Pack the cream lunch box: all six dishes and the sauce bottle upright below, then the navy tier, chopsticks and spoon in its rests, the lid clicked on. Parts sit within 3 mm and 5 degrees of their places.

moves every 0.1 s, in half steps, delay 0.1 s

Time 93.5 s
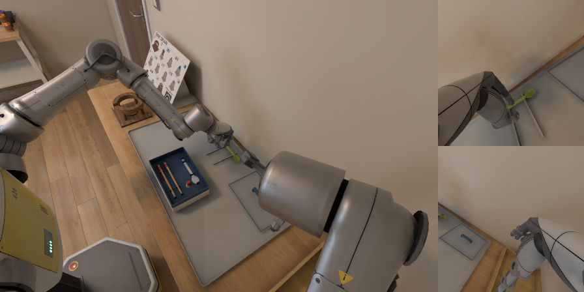C550 R546604295500600500585500553104t509490633i525612635m507613635r489613631e505603214 L518679402502600501415502447007t516466634i517433635m506453581r489456571e416592411

L530536521503500494500e527548487
L510516507
L499506501
hold
hold
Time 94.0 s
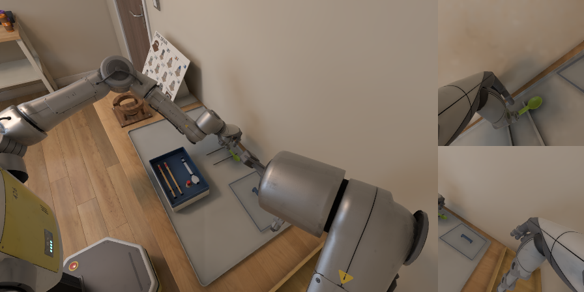C550 R546604295500600500585500553104t509490633i525612635m507613635r489613631e505603214 L527687408504600503415505448007t516466634i517433635m506453581r489456571e422601408

L497510500
L496522499
L496528499
L497526500
L497520500
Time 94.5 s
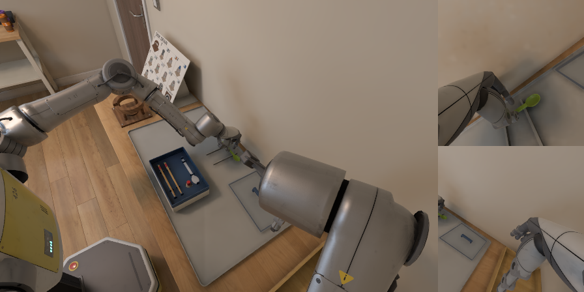C550 R546604295500600500585500553104t509490633i525612635m507613635r489613631e505603214 L527692408505600503415506448007t516466634i517433635m506453581r489456571e422604408

L497514500i500501500
L497508500t500497500i500504500
L497504500i500504500
Li500505500
Lt500497500i500505500
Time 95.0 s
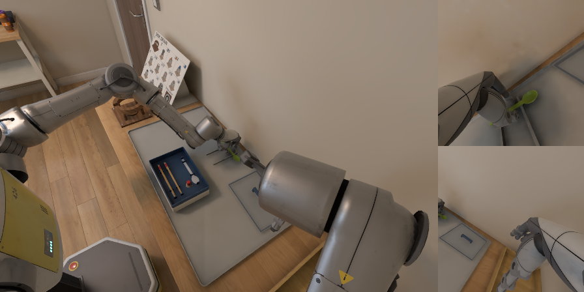C550 R546604295500600500585500553104t509490633i525612635m507613635r489613631e505603214 L527695408505600503415506448004t516464634i517436635m506453581r489456571e423607409

Li500505500
Lt500497500
L496496499t501487496i503515494m500500498r500500498
L489486494499500499500t503472488i506529485m501500496r500500497
L476470484500500497500t505460478i508538475r500500497
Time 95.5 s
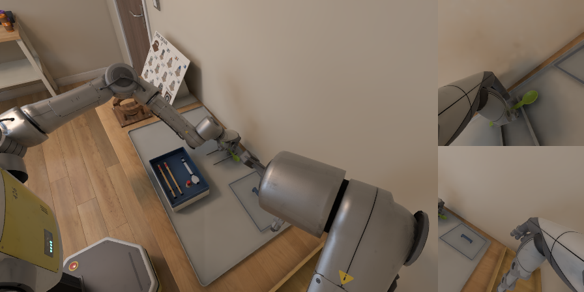C550 R546604295500600500585500553104t509490633i525612635m507613635r489613631e505603214 L527695408505600503415506448000t516462634i517441636m506453580r489456571e422607409

L448442464501500493500t505461479i508537477m500500497r500500497e464452524
L421422446501500490500t505460479i508538477m500500497r500500497e446436533
L402418428502500487500t505461479i508538476m500500497r500500497e439442535
L392432421503500486500t505461479m500500497r500500497e439454532
L392462418502502487500t505462479m500500497r500499497e450476526
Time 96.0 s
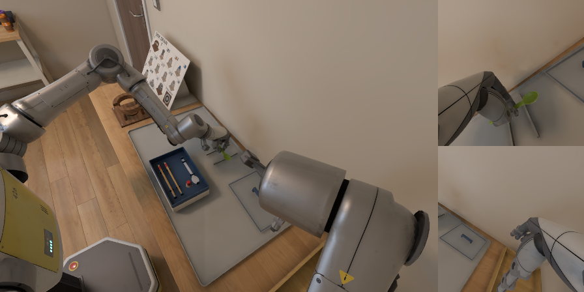C550 R546604295500600500585500553104t509490633i525612635m507613635r489613631e505603214 L512680396513599505416513448000t517460633i518441635m507452575r489456566e410595416

L393490420503502489500t505462479m500500497r500499497e469504522
L399506426503500489500t505462479m500500497r500499497e483518517
L410510434501500490500t505462480m500500497e494522511
L437510453500500494500t505462480m500500497r500499498e501516504
L465506473500500497500t505462479m500499498e506510500
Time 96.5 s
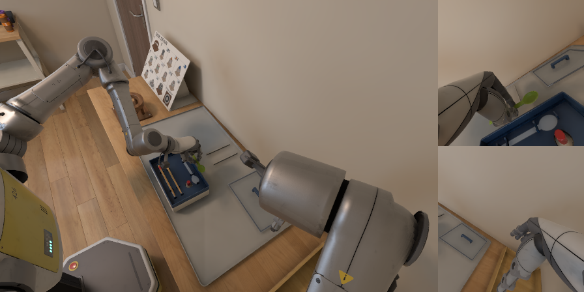C550 R546604295500600500585500553104t509490633i525612635m507613635r489613631e505603214 L486676377526596507418526449000t517460633i518441635m507452570r489455561e402594422

Lt505462479r500498499
L494500497t505462479m500499499
Lt505462479
Lt505462480
Lt505462480
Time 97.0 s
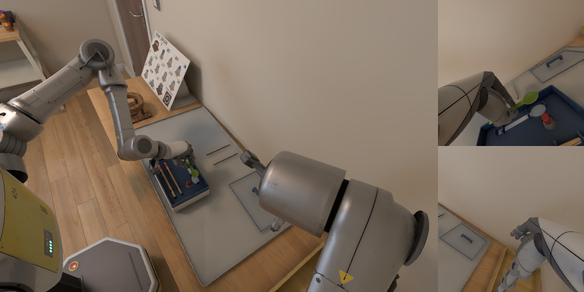C550 R546604295500600500585500553104t509490633i525612635m507613635r489613631e505603214 L481677373527596508418527449000t517460633i518441635m507451568r489453560e402595422

L496504501500498500500t505462480
L496508501501496499500t505462480
L494510500501494496500t505462480
L494512500501492496500t505462480
L496522499t505462480
L497528500501498499500t505462480
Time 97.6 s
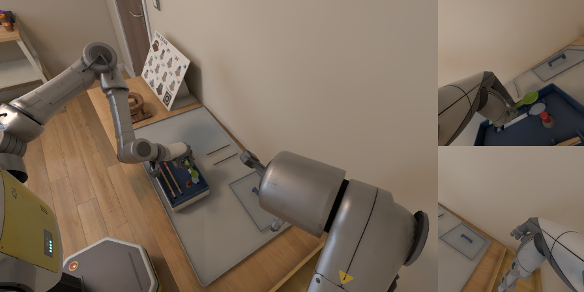C550 R546604295500600500585500553104t509490633i525612635m507613635r489613631e505603214 L481679373528595509421529446000t517460633i518441635m507451568r489453560e404598422

L497524500t505462480e510520499
L497516500t505462480e507510499
L497508500t505462480
Lt503471487i506531483
Lt501489497i502511496
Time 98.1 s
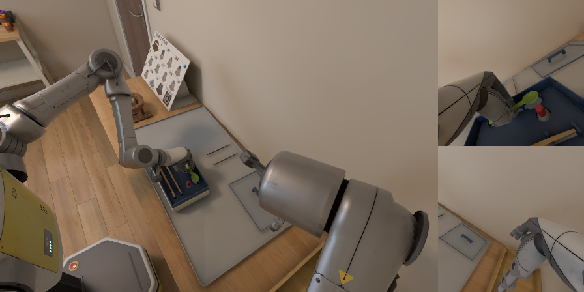C550 R546604295500600500585500553104t509490633i525612635m507613635r489613631e505603214 L481685373529595510422530445000t517460633i518441635m507451568r489453560e407603421

Lt500501500i500499500
hold
Li500499500
Lt500500499
Lt500502499i500498499
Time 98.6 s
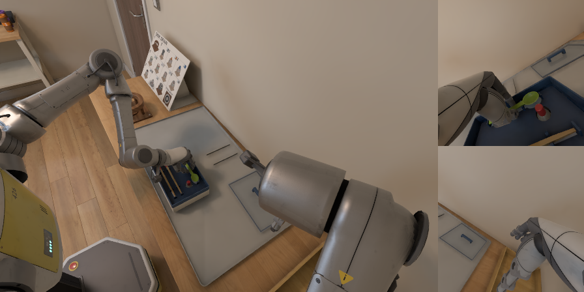C550 R546604295500600500585500553104t509490633i525612635m507613635r489613631e505603214 L481685373529595510422530445001t516463634i518439636m507451568r489453560e407603421

Lt499503499i499497499
Lt500503500i499496499
Li499497500m500500502r500501503
Lt500500501m500504505r500501505
Lt500499501m500501505r500501506
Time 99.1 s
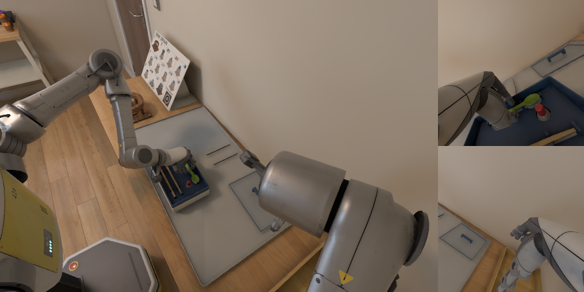C550 R546604295500600500585500553104t509490633i525612635m507613635r489613631e505603214 L481685373529595510422530445006t516466633i517435635m507451568r489453561e407603421

Lm500501508r500501506
Lr500502505
Lt500500501m500500505
hold
L497486500
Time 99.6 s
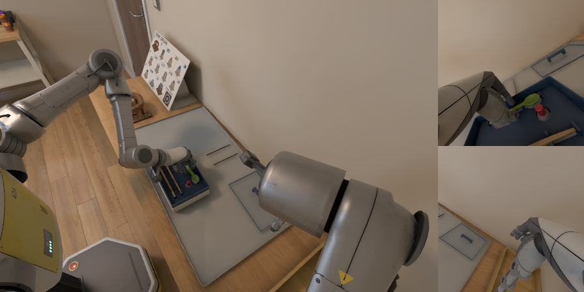C550 R546604295500600500585500553104t509490633i525612635m507613635r489613631e505603214 L481685373529595510422530445005t516465634i517434635m507453577r489456569e407603421

L500474500
L509462497r500500501
L523460492499500501500t500502500i500498501m499500501e507466487
L557474481497502506500t499505499i499495500m499500502e533470468
L594488470497504511500i499495500r500500501e558484451
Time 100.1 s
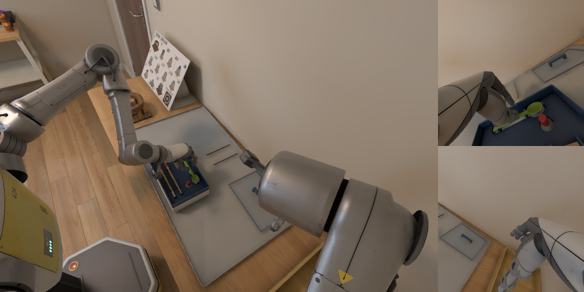C550 R546604295500600500585500553104t509490633i525612635m507613635r489613631e505603214 L483678372528595510422529445006t516465635i517434635m507453578r489456570e406597420

L619496461496504513500m500500501e574494436
L629496457496504513500t500501500e581498423
L633496456496504513500e581508417
L633494456496504513500e579518412
L633496456497504511500e577524399
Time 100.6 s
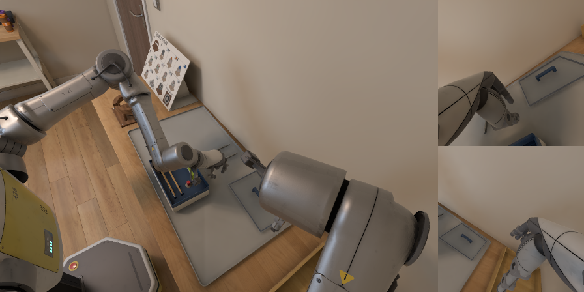C550 R546604295500600500585500553104t509490633i525612635m507613635r489613631e505603214 L514677362516599506417517447012t515470634i516429635m507453580r489456571e425595402

L630500456496506510500e576540392
L625514459497506508500e569558385
L609532466497504508500
L571538475499502504500
L535532488
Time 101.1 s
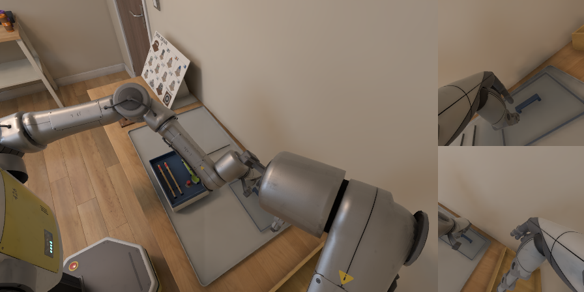C550 R546604295500600500585500553104t509490633i525612635m507613635r489613631e505603214 L548681350503600502414504450012t515470634i516429635m507453580r489456571e444606373

L510518499
L500504503501500499500
L497500500
hold
L497500500
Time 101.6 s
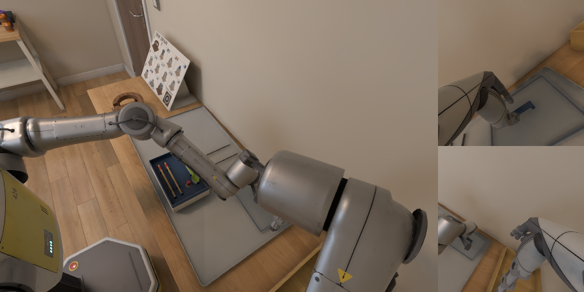C550 R546604295500600500585500553104t509490633i525612635m507613635r489613631e505603214 L553685348502600501413503450012t515470634i516429635m507453580r489456571e446613365

L497510500
L496522499500500497500
L496528499
L496526499
L497520500
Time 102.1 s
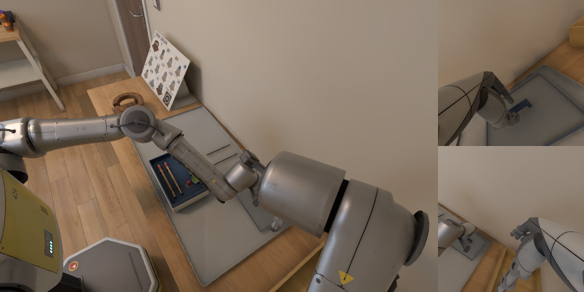C550 R546604295500600500585500553104t509490633i525612635m507613635r489613631e505603214 L553690348504600502413504450012t515470634i516429635m507453580r489456571e447616365

L496514499t500499500i500501500
L494508500t501495500i501504500
L496502501i500504500
Li500504500
Lt501496500i500504500
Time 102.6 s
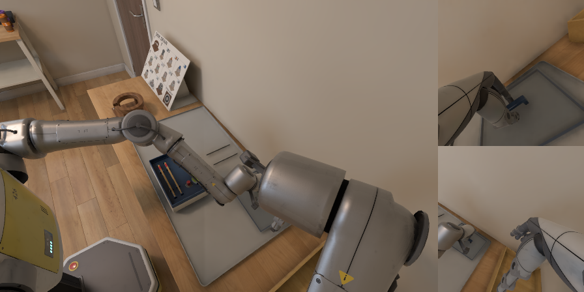C550 R546604295500600500585500553104t509490633i525612635m507613635r489613631e505603214 L553693348504600502413504450008t516467634i517432635m507453580r489456571e447619365

Li500504500
Lt501496500i501504500
L496496501t501496500i500500499
L486486503t501496500i500499500
L472470505t499500500i500501500e491466528
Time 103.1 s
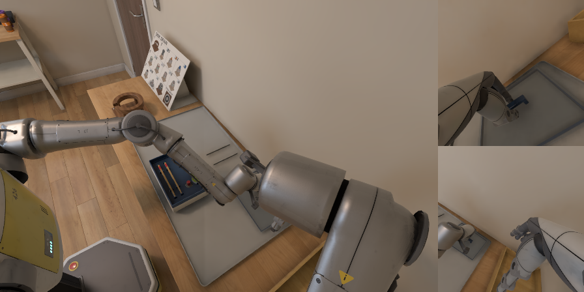C550 R546604295500600500585500553104t509490633i525612635m507613635r489613631e505603214 L553693348504600502413504450002t516462634i517436636m507453580r489456571e447619365

L438442514t501486495i502517495m500500498r500500499e478428563
L405418520t503472487i506532485m500500496r500500497e460400587
L381414527t505460478i508539477
L371428529500498503500t505461479m500500497r500500497
L368456529t505462479i508537478m500500497r500500497
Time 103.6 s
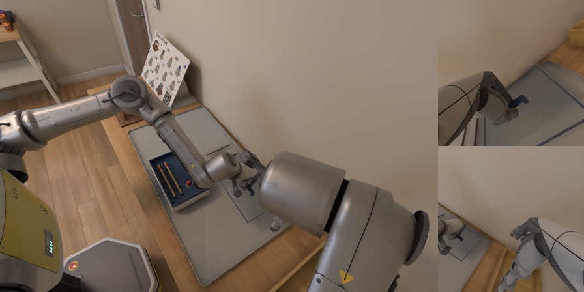C550 R546604295500600500585500553104t509490633i525612635m507613635r489613631e505603214 L535678352505600502413506450000t517459633i517439635m507453577r489456569e438599384

L368482529t505463480m500500497r500500497e436458574
L367496530t504463480m500500497r500500497e434466567
L367498530500498503500t504463480m500500497r500499497
L367498530t504463480m500500497r500499497
L368500529t504463480m500500497r500499497e430486557
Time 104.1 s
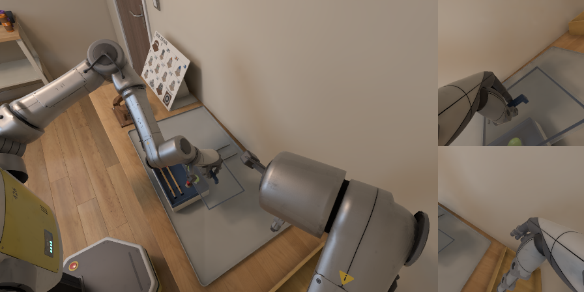C550 R546604295500600500585500553104t509490633i525612635m507613635r489613631e505603214 L501673360505600502414506449000t517458633i518439635m507453573r489456564e419587405

L377502526499498504500t504463480m500500497e433488549
L392500522t504463480m500499497r500499498
L425500518500498503500t504463480
L459500510t504463480
L483500503t504463480
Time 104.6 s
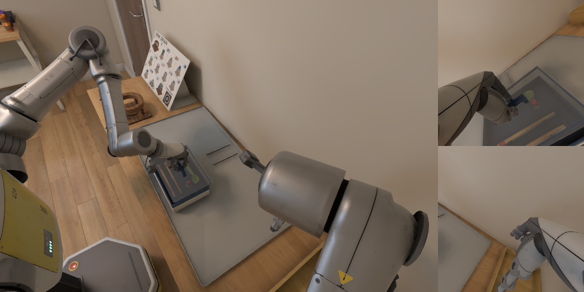C550 R546604295500600500585500553104t509490633i525612635m507613635r489613631e505603214 L472673366505600502415505448000t517458633i518439635m507452568r489454561e402585419

L493498501t504464480
Lt504464480
Lt504464480
L499498501501500501500t504464480
L497504500t504464480
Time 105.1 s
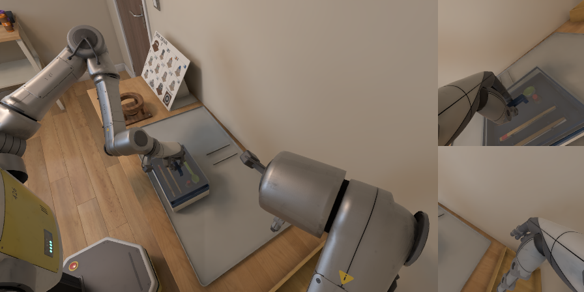C550 R546604295500600500585500553104t509490633i525612635m507613635r489613631e505603214 L470673367504600502415504448000t517458633i518439635m507452568r489454560e401584419

L497510500503498503500t504464480
L497514500506498506500t504464481
L496514499507498507500t504464481
L496512499t504464480
L497512500t504464480
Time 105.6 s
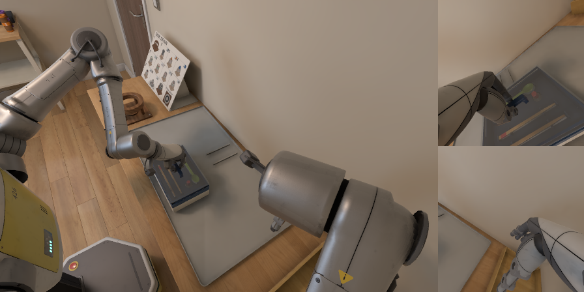C550 R546604295500600500585500553104t509490633i525612635m507613635r489613631e505603214 L469676367500600506415503447000t517458633i518439635m507452568r489454560e404585417

L496512501t504464480
L496510501t504464480e507504496
L497510500t504464481e509504494
L497512500t504464481e507512499
L497518500t504464481
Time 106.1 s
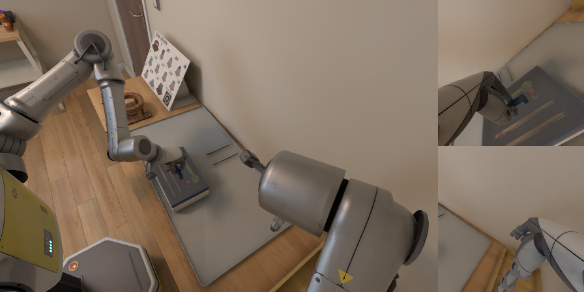C550 R546604295500600500585500553104t509490633i525612635m507613635r489613631e505603214 L469679367499600507415503447000t517458633i518439635m507452568r489454560e406586416

L497524503t504464481
L497530503t505463480
L497532503t505463480
Lt505463480
Lt505463480
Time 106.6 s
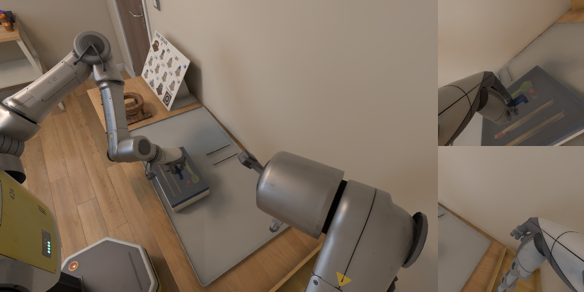C550 R545603295500600500585500553104t509490633i525612635m507613635r489613631e505603214 L469679367500600507415504447000t517458633i517439635m507452568r489454560e406588417

L497524503t505463480
L496514501t505463480
L496508501t505463480
L497500500t505463480
L497496500t505463480
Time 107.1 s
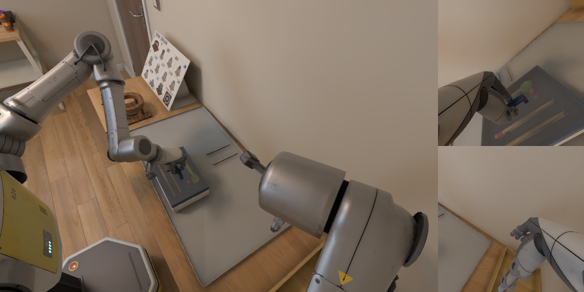C550 R546604295500600500585500553104t509490633i525612635m507613635r489613631e505603215 L469679367500600506415503447000t517458633i517439635m507452568r489454560e406587417

L497494500t505463480
L497492500t505463480
Lt505463480
Lt505463480
Lt505463480
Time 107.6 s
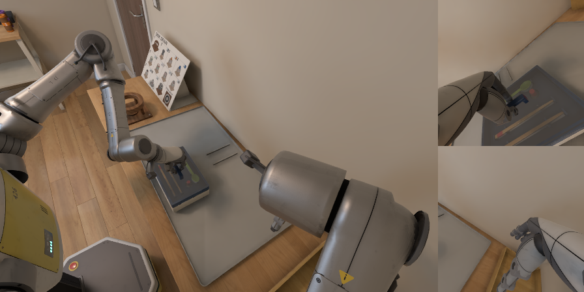C550 R546604295500600500585500553104t509490633i525612635m507613635r489613631e505603214 L469679367499600506415503447000t517458633i517439635m507452568r489454560e406587417

Lt505463480
Lt505463480
Lt505463480
L496500501t505463480
L496504501t503471486i506530485
L499506501t501490496i502511496
Lt500501500i500499500
hold
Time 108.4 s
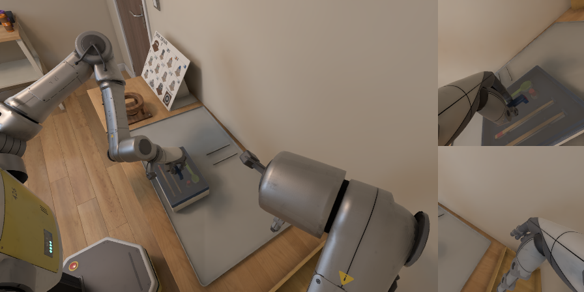C550 R546604295500600500585500553104t509490633i525612635m507613635r489613631e505603214 L469679367499600506415503447000t517459633i518438635m507452568r489454560e406587417

L496504501i500499500
Lt500501500i500499500
Lt499503500i499497500
Lt499509500i499492500m500501503r500501503
Lt497515501i498486500m500503505r500501506
Lt496521501i498481500m500501508r500501506
L497498500t496524501i499479500m500500505r500501506
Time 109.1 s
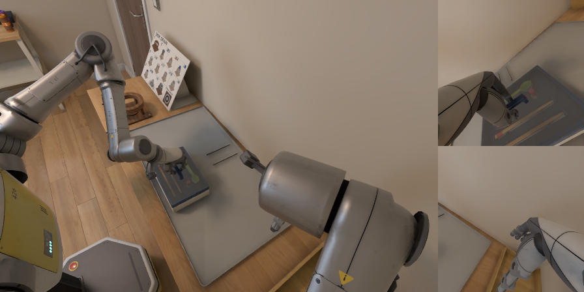C550 R546604295500600500585500553104t509490633i525612635m507613635r489613631e505603214 L469679367499600506415503447006t516464632i517431634m507453571r489455563e406588417

L496488499t496523501i500491501m500499506r500501505
L496468499t497517500i500500501m500500504r500501504e492472494
L497436500t500499501i500505501m500500504e479446490
L497410500t501491501
L497400500
